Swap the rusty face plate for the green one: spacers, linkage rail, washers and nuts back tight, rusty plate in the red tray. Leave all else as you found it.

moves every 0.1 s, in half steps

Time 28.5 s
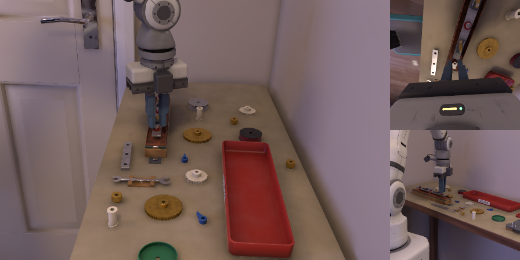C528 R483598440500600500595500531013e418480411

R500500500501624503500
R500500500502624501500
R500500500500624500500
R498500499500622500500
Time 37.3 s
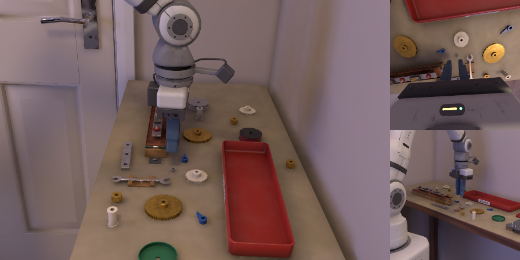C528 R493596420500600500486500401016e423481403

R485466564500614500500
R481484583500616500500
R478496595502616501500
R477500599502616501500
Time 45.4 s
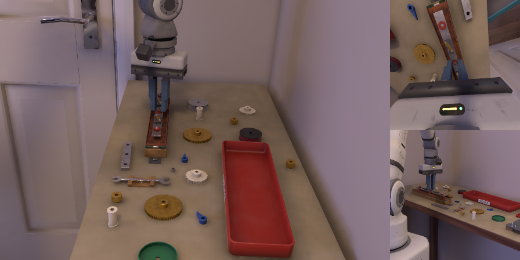C528 R483598461500600500402500518013e421484421

R500500500501500498500
hold
R498500499500500500500
R500498500500498500487
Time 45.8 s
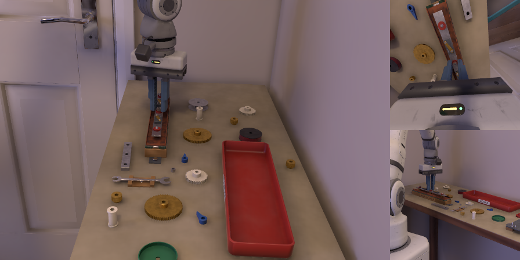C528 R483599461500600500402500518013e421484420

R500498500500494500500
R500500500500486500500
R500500500500464500500
R500500500500438500500
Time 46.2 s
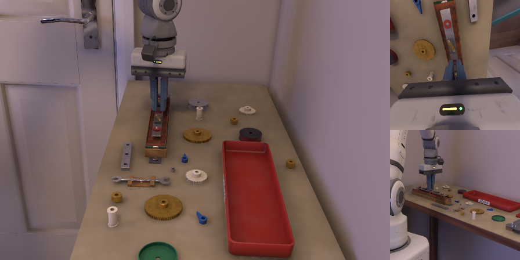C528 R483598461500600500400500499007e421484420

R500500500500408500500
R500500500500388500500
R498500499500378500500
R498500499500378500500
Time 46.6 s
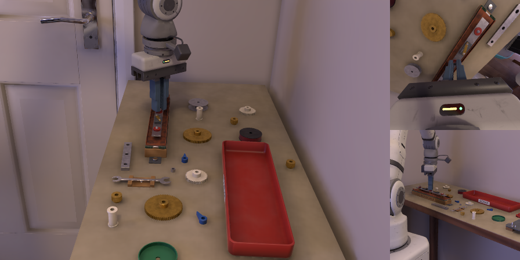C528 R483598461500600500431500427007e421484420

R498500499500376500500
R498500499500376500500
R498500499500376500500
R498500499500376500500
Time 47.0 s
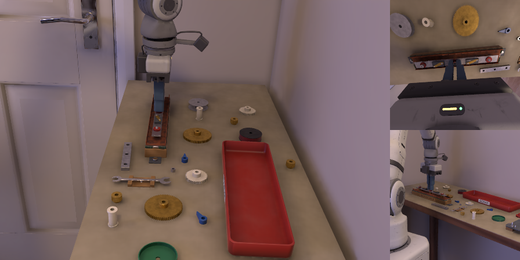C528 R483598461500600501514501401007e421484420

R498500499498376499500
R498500499498376499500
R498500499500376500500
R498500499500376500500
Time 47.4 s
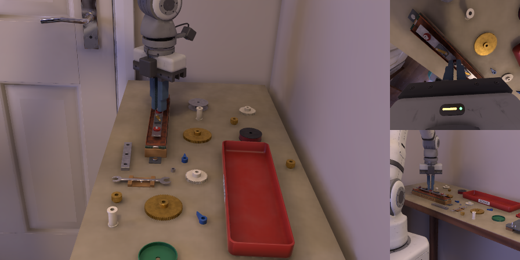C528 R483598461500600500586500449007e421484420

R498500499500376500500
R498500499500376500500
R498500499500376500500
R498500499498376499500
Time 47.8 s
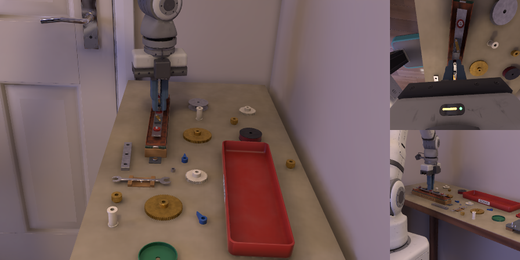C528 R483598461500600501594500535007e421484420

R498500499498376499500
R498500499500376500500
R498500499500378500500
R498500499500378500500
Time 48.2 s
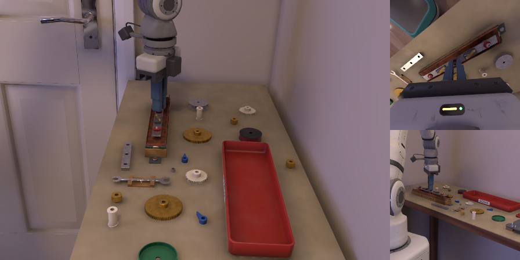C528 R483598461500600500532500595007e421484420

R500500500500376500500
R500500500500384500500
R500500500500426500500
R500500500500470500500
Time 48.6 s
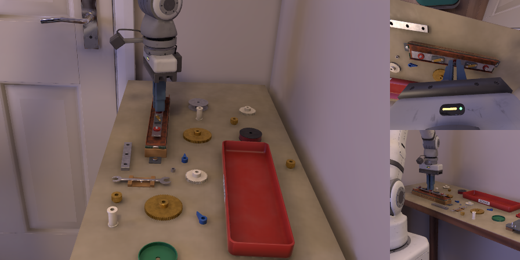C528 R483598461500600500467500594007e421484420

hold
hold
R500500500500506500510
R500500500500516500506
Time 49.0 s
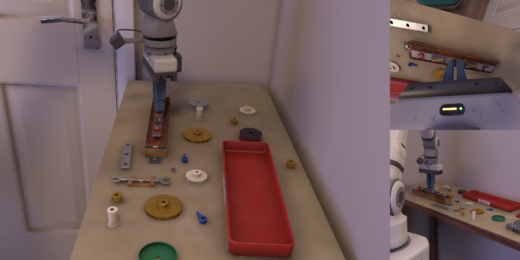C528 R483598461500600500468500595010e421484420

R500500500500538500500
R500500500500562500500
R498500499500592500500
R498500499500612500500
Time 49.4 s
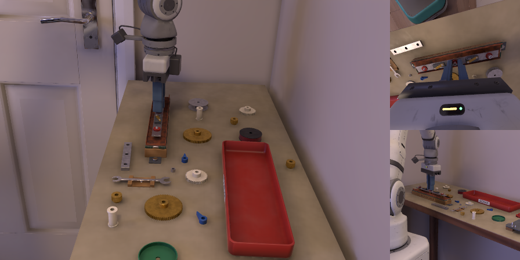C528 R483598461500600500520500598013e421484420

R500498500500622500500
R502498501500624500500
R500500500500624500500
R500500500500622500500
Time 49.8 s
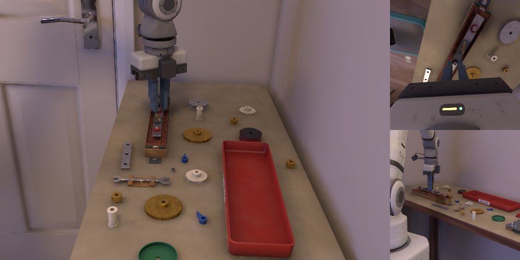C528 R483598461500600500589500546013e421484420

R500500500500624500500
R500498500499624502500
R500500500501624503500
R500500500500624500500
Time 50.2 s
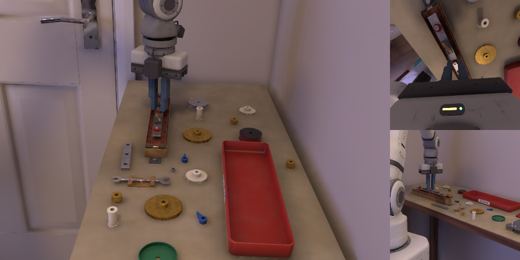C528 R483598461500600500591500459013e421484420

R498500499500624500500
R498500499500624500500
R500500500500624500500
R500500500500624500500
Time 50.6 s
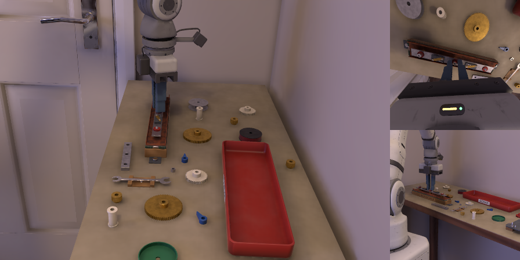C528 R483598461500600500526500403013e421484420

R500498500500624500500
R500498500500624500500
R500500500502622501500
R500500500502622501500
